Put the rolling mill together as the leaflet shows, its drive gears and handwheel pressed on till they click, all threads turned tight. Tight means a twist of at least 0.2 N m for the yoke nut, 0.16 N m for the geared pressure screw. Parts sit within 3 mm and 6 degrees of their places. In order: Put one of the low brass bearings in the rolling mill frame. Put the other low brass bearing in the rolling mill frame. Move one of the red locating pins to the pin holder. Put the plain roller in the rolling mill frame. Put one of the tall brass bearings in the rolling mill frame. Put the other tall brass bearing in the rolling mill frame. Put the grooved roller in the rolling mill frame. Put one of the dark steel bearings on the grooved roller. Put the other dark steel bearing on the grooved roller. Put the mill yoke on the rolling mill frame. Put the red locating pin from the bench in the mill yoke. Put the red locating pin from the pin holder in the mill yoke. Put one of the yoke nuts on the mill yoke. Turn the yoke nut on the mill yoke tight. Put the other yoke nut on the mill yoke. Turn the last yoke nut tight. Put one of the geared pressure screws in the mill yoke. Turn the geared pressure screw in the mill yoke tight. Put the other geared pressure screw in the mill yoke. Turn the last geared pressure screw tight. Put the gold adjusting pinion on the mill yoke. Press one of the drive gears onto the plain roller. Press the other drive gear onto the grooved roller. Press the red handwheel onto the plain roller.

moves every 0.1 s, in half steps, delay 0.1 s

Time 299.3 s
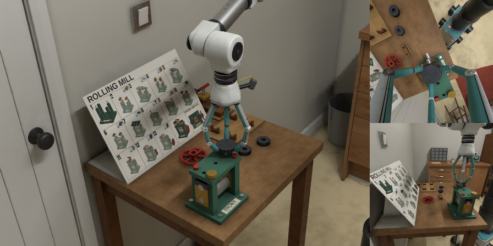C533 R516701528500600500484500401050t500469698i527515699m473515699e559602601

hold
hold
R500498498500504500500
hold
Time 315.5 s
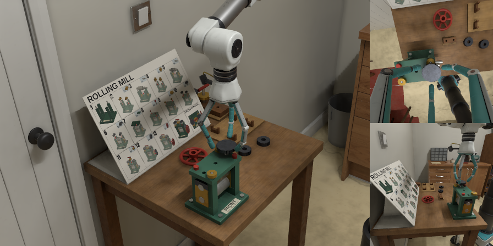C533 R516698529500600500597500523064t500461700i533520699m467520699e559601601

R485478631504490504500
R481492655506486506500e577490579
R481502665508482507500e585492580
R481506667509480509500e583494572
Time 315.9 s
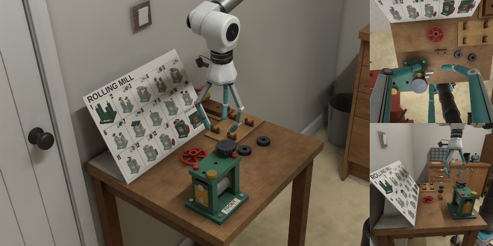C533 R512694552497600502595502530064t500461700i533520699m467520699e571598614

R481510667509478509500e580502564
R481508665511476509500e578500557
R483508665511474509500
R481508667513472509500
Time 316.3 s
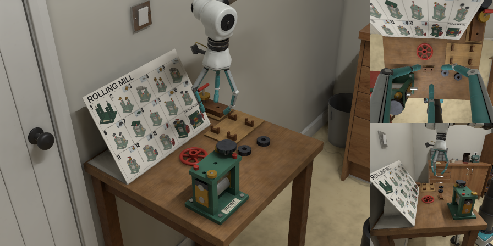C533 R509696579492599506591504542064t500461700i533520699m467520699e584598624

R481508667513472509500
R483510667515472509500
R483510667515472511500
R483508667515472509500e550510525
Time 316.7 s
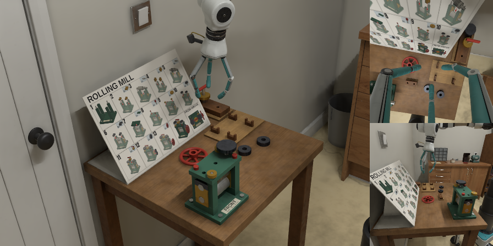C533 R506698602487599511584505554064t500461700i533520699m467520699e591599628

R481508667515472509500e545510521
R481508667515474509500e535508516
R483510667516476507500e529516512
R483510667516476507500
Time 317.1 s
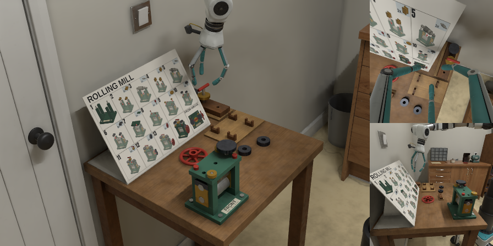C533 R501700632480597516574504567064t500461700i533520699m467520699e600600632

R483520663514478507500
R481534657514482507500
R485564631512486505500
R489588601510488505500
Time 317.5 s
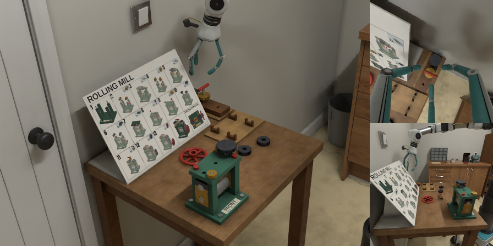C533 R498704655476595519567502574064t500461700i533520699m467520699e601604633

R494590562
R498576532
R501548510504498502500
R502524500
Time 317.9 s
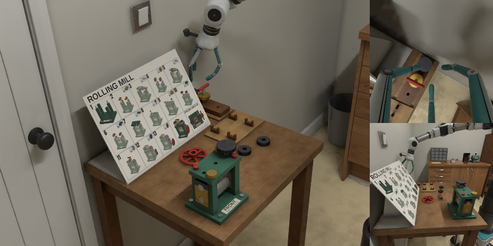C533 R497717666474594521564500577064t500461700i533520699m467520699e597613631

hold
hold
hold
hold
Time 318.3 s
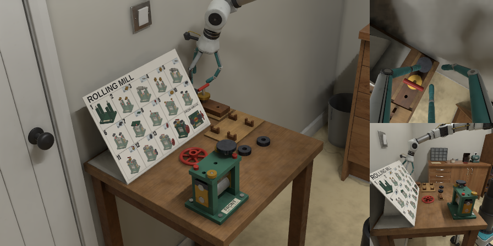C533 R497719666473594522563500577064t500461700i533520699m467520699e597615630

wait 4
R502494496
hold
hold
Rt500488501i497497502m504497502
hold
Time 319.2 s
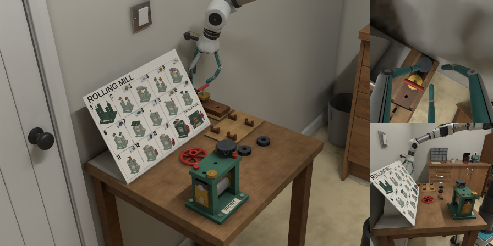C533 R497719666473594522563500577065t500458700i532519700m467519699e597614630

Rt500488501i496497502m504497502
Rt500488500i493496500m506496500
Rt500488500i493496500m507496500
Rt500490499i492496500m507496500
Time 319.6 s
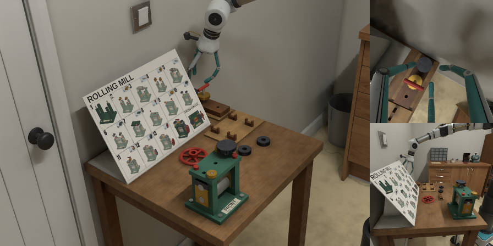C533 R497719666473594522563500577066t500440701i525514701m475514701e597614630

Rt500493499i493496500m507496500
Ri492496499m507496499
Ri492496499m507496499
Ri492496499m507496499
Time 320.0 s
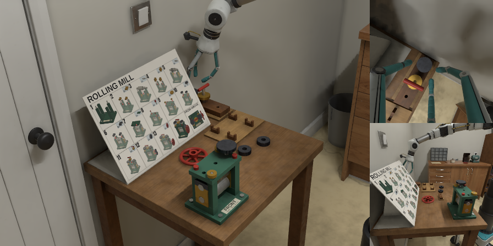C533 R497719666473594522563500577056t500434700i515509700m483509700e597614630

Ri494496499m507496499
hold
hold
hold
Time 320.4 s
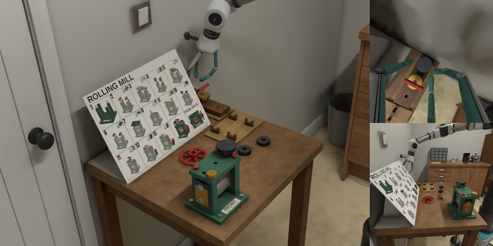C533 R497719666473594522563500577047t500434700i510505700m490506699e597614630

R498524502e477520484
R493552508500502500500
R487570511
R485570511500502500500
R488550505
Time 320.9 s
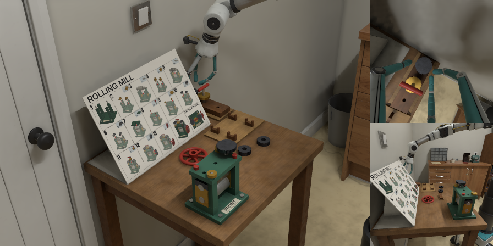C533 R496727668474594522564500577047t500434700i510505700m490506699e591620626

R492528499
R496510496
R498502496
hold
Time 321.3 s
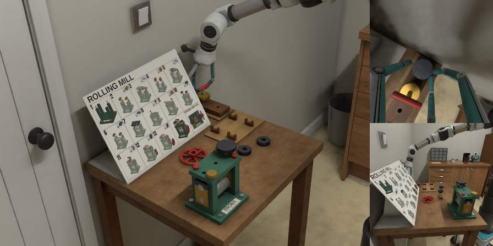C533 R494732669474594522564500577047t500434700i510505700m490506699e588624623

hold
hold
hold
Rt500514501
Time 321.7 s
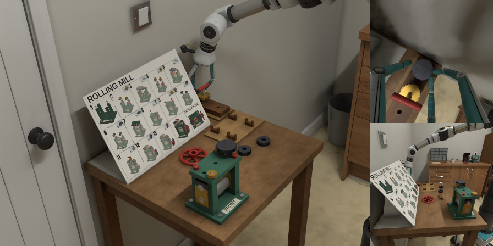C533 R494733669474594522564500577047t500434700i510505700m490506699e588624623

hold
Rt500514500
Rt500514500
R504496496i500498500m501497500
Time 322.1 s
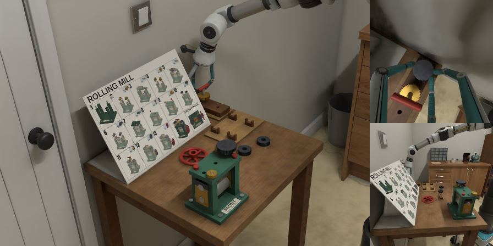C533 R493733668474594522564500577041t500443701i510507700m490507700e588624623

Ri500495499m502495500
Ri499493499m502492499
Ri499490498m503489498
Ri498489497m503488497
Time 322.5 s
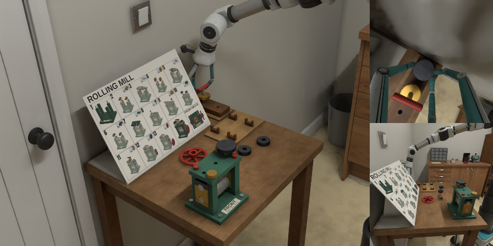C533 R494733668474594522564500577040t500445701i510507700m490507700e588624623

hold
hold
hold
R502472496
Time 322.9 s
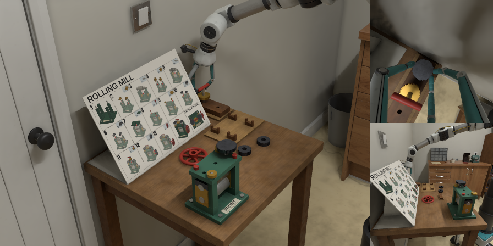C533 R494733669474594522564500577040t500443701i510505699m491505700e588624623

R502444496
R502400496
R502364496500498500500
R502338496500490496500
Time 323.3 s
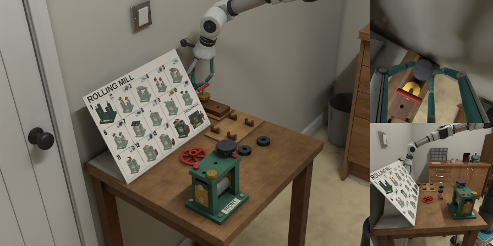C533 R494724669474594522564500577040t500443701i510504699m491505700e590620625

R501328492501480492500
R501328480501468488500
R501334460501460486500
R501362422499452486500
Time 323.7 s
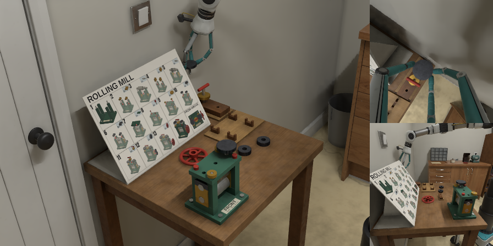C533 R494696667476595519553497585040t500443701i510504699m491505700e596604631

R502398384499446484500
R500438354499440484500
R499468338497436482500
R500486332497430482500
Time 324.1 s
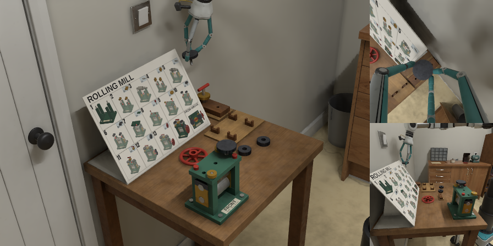C533 R493684647479597512524493597040t500443701i510504699m491505700e597598631

R500494330495426484500
R500496328495422486500
R502498328493420487500
R502498328491416487500
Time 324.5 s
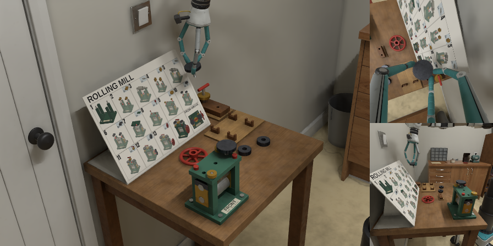C533 R493684620484599502483495598040t500443701i510504699m491505700e592598629

R500498330491414489500
R500498328489414491500e448498470
R500500328488414495500e446498466
R500500328486416497500e444504462
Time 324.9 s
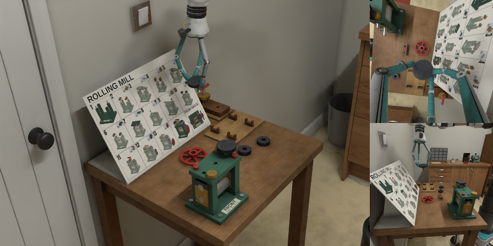C533 R493684593491599492440501580040t500443701i510504699m491505700e584598624

R500500330486418499500e441512460
R502500330484420501500
R502500330484422503500
R502500328484424505500
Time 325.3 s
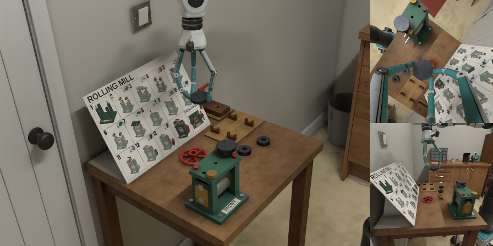C533 R493685566497598481412506547040t500443701i510504699m491505700e575600617

R500500328483428507500
R500500328483434507500
R500500328483440507500
R500502328485446507500e439526426
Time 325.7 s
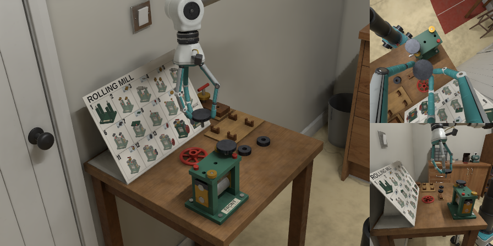C533 R493685539502596473401505511040t500443701i510504699m491505700e565605608

R502506330485452507500e441526422
R501522344487460507500e447532422
R503540364489468507500e455536429
R502552408e469538448
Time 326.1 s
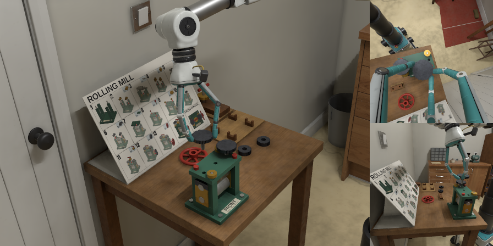C533 R493688516506595468401502489040t500443701i510504699m491505700e557607598

R504550448e484534469
R503538478
R502522494
hold
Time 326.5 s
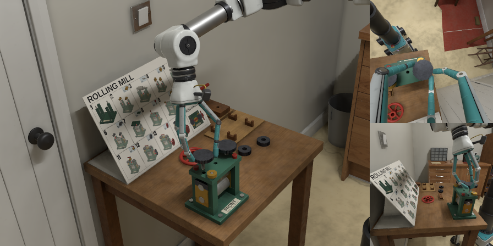C533 R493695508506594466402500483040t500443701i510504699m491505700e554613591

R502504496
hold
hold
hold
